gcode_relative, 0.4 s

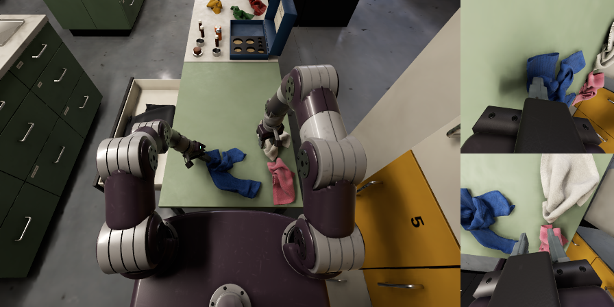R 496 -158 271, 0 0 -100, 36 -93 0, 41. L 483 107 146, 1 -58 -82, 0 -82 58, 0. Base. Head 0 60. Camera 10 -1 1028, 50 0 -87, 0 -100 0

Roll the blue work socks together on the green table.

T1 G91 G1 X8.3 Y46.0 Z-49.7 A-0.1 B-0.2 C-6.7 S44.0
T2 G91 G1 X0.3 Y0.1 Z-0.2
